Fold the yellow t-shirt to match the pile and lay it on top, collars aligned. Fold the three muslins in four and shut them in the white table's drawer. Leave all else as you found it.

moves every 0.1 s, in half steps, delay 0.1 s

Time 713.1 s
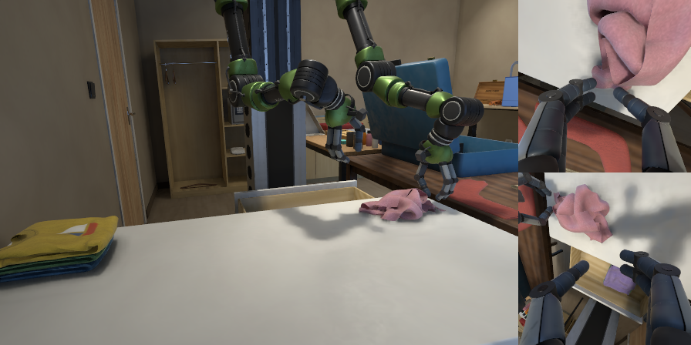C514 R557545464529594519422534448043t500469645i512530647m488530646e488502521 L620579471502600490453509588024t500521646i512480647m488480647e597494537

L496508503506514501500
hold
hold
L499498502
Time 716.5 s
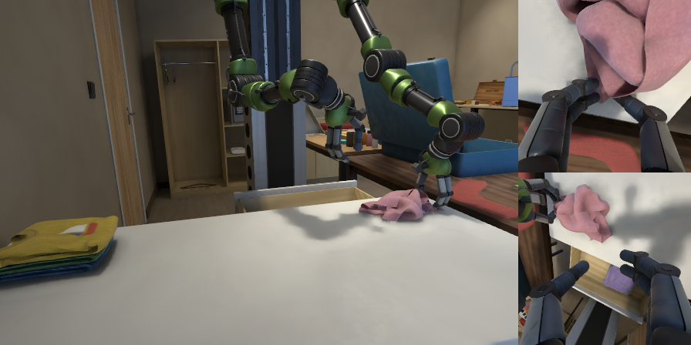C514 R557544464529594519422534448043t500469645i512530647m488530646e488502521 L618586472501600500463500593012t500515646i512485647m488488647e600487526

L495502509t500495500i500505500m500506500
Lt500495500i500505500m500506500
L497504505t500495500i500505500m500506500
Lt500494500i500506500m500507499
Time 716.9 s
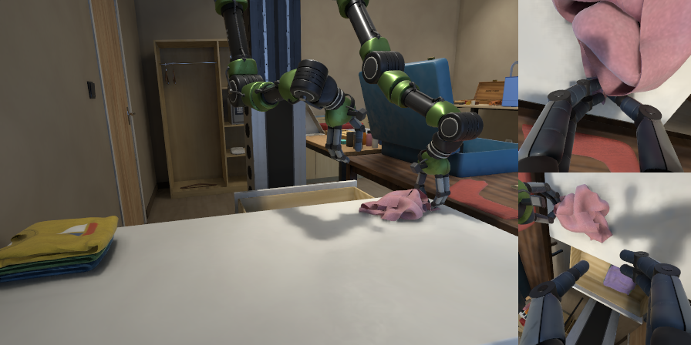C514 R557545464529594519422534448043t500469645i512530647m488530646e488502521 L618586472501600500463500593002t500510646i512490647m488493648e599488528

Lt500499499i500507499
L497504505i500505499m500504498
Lt500488495i500509496m500511495
Lt500478490i500515493m500517492
Lt500472485i500520489m500522488
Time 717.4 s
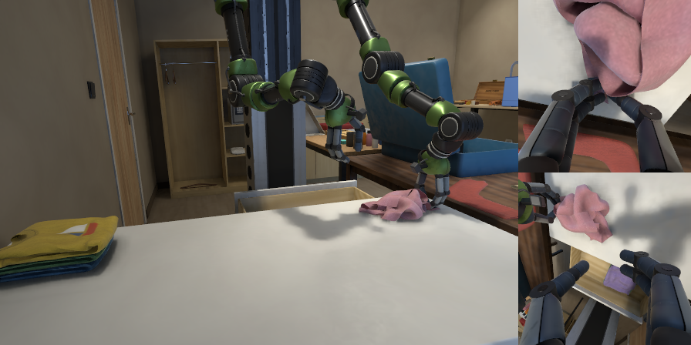C514 R557545464529594519422534448043t500469645i512530647m488530646e488502521 L618586472501600500463500593000t500511646i512493647m488495648e599488527

hold
hold
hold
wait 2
L501486503496496500500
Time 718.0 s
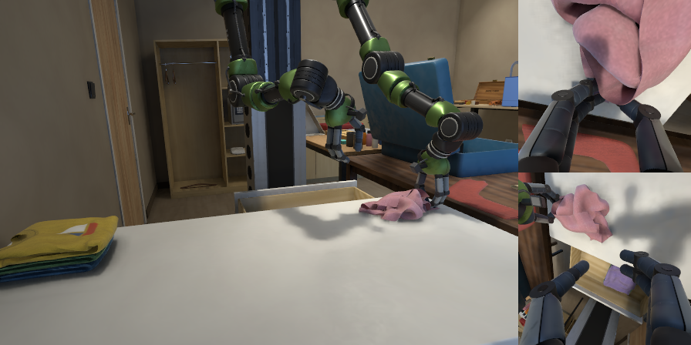C514 R557544464529594519422534448043t500469645i512530647m488530646e488502521 L618586472501600500463500593000t500510646i512493647m488495648e599488528

L502474505489490499500
L504462506485484499500
L502460510483480498500
L501462507487474500500
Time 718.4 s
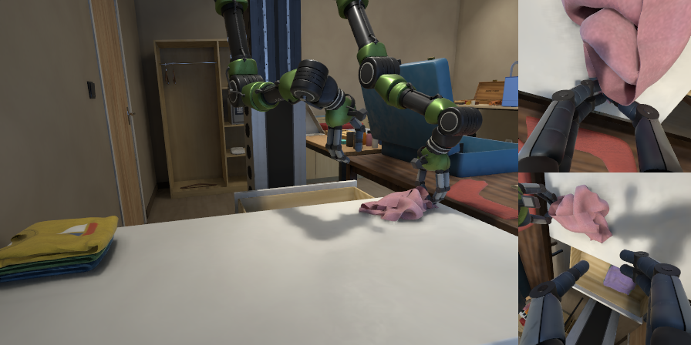C514 R557545464529594519422534448043t500469645i512530647m488530646e488502521 L618582472501600495458505591000t500507645i512495646m488497647e597493535

L500466504490468502500
L501470503492462503500
L502474501492460503500
L501478503493462505500i500517491
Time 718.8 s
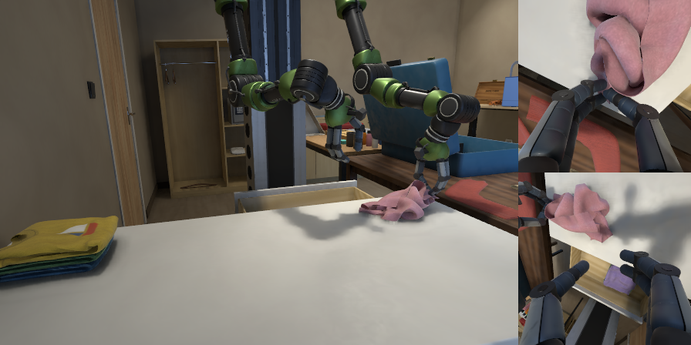C514 R557544464529594519422534448043t500469645i512530647m488530646e488502521 L619576473503599488442511581000t500506645i512495646m488497647e596497543

L500482500493464505500
L499488502494468504500
L499492502495472502500
L499494502496482503500
